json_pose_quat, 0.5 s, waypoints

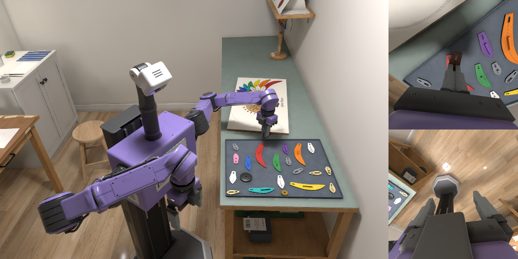R 376 -196 1151, 0 0 -100, 0 -100 0, 94. L 273 546 936, 1 -1 -100, 97 -23 1, 5. Base. Camera 791 -614 1893, -52 61 -59, 79 61 -6
{"right": {"position": [0.376, -0.196, 1.151], "rotation": [0.001, -1.000, -0.001, 0.000], "gripper": 0.094}, "left": {"position": [0.273, 0.546, 0.936], "rotation": [0.007, 0.784, 0.621, -0.002], "gripper": 0.005}, "base": [0.000, 0.000, 0.000]}

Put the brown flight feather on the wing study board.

{"left": {"position": [0.137, 0.717, 0.937], "rotation": [-0.001, 0.916, 0.401, -0.001], "gripper": 0.000}}
